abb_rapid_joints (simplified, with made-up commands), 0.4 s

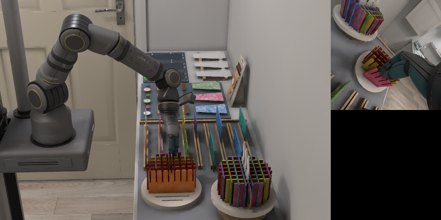R joints 40 25 40 111 -62 66 123, 451 -141 920, 1 -1 -100, 0 -100 1, 0, tips 12 35 105, 18 44 105, 4 42 105. Torso joints 530. Base. Camera 390 -1490 1811, 2 87 -49, 100 -3 0
MoveAbsJ [40.1,25.4,40.3,110.6,-61.9,65.8,123.2], v10, fine, tool0;
g_MoveTo 0.0;
Set_thumb [12.5,34.8,104.9];
Set_index [17.8,44.0,105.2];
Set_middle [3.5,41.8,104.7];
Set_torso [530.0];
Set_base [0.0,0.0,0.0];

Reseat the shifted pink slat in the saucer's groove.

MoveAbsJ [38.9,27.2,39.6,109.9,-62.9,65.9,124.5], v20, fine, tool0;
Set_thumb [13.3,36.8,103.8];
Set_index [17.6,42.6,104.7];
Set_middle [3.5,42.6,104.5];
Set_base [0.1,0.2,0.0];
